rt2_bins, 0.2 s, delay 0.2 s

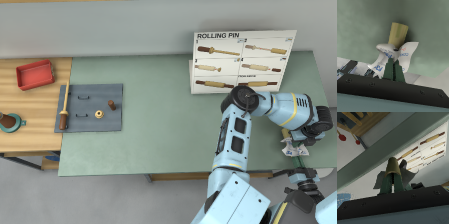R 440 90 42, 71 68 -19, -60 72 35, 7. L 467 113 68, -13 -14 -98, 69 -73 1, 4. Base. Camera -76 362 1097, 29 23 -93, 63 -78 0

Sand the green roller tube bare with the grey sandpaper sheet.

0 129 127 128 131 131 126 204 150 148 122 128 128 128 241 128 128 128
